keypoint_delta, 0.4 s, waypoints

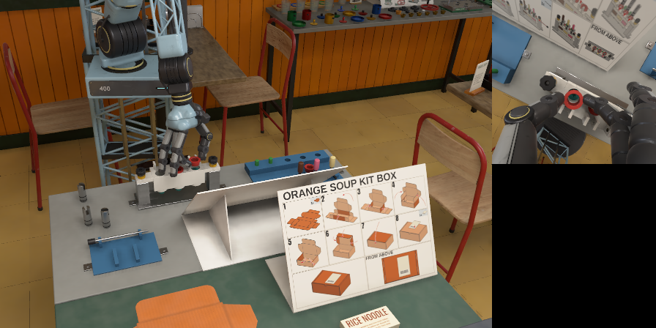R -131 853 1322, 18 97 -18, -72 0 -70, 32, tips 0 -29 176, 30 101 173, 0 26 178, -30 101 173. Base. Camera 1786, 2 55 83, 100 -3 0

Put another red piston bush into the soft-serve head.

R500505500489500489510499509t500504499i500506497m500495499r500505497 B500500500
